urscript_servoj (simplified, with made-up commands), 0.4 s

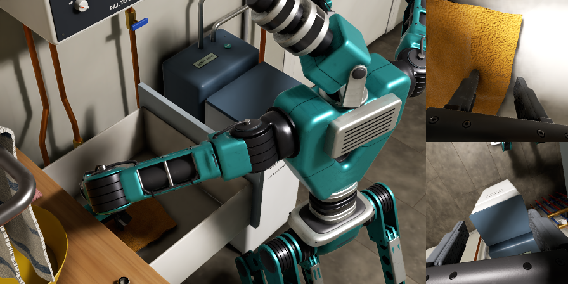R joints 103 52 -84 117 -75 101 -113, 380 -195 1018, 0 0 -100, 0 100 0, 94. L joints 64 74 -108 87 86 -46 21, 352 460 658, 1 -4 -100, -10 99 -4, 55. Torso joints 151. Camera -669 788 2041, 59 -38 -71, -54 -84 0
right: servoj([1.7966, 0.9023, -1.4640, 2.0348, -1.3150, 1.7587, -1.9772])
right: rq_move(0)
left: servoj([1.1201, 1.2844, -1.8844, 1.5159, 1.4989, -0.8067, 0.3655])
left: rq_move(106)
set_torso([0.151])

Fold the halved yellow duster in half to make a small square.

right: servoj([1.7964, 0.8993, -1.4647, 2.0320, -1.3153, 1.7591, -1.9770])
left: servoj([1.0855, 1.2512, -1.8874, 1.4704, 1.5111, -0.7702, 0.3526])
